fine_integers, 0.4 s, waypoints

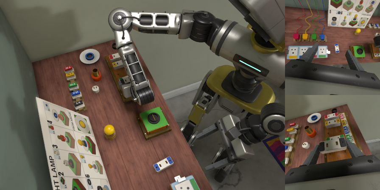R 266 -404 92, -39 -72 -57, -88 48 0, 76. L 431 34 295, 49 -44 -75, -67 -74 0, 83. Base. Camera 740 50 966, -43 -34 -83, -62 78 0
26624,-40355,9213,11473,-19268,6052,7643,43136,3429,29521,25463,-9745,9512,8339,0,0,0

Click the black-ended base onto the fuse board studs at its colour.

26169,-39571,6537,11346,-19363,5957,6587,43111,3438,29443,25470,-9739,9502,8339,9,-11,-2
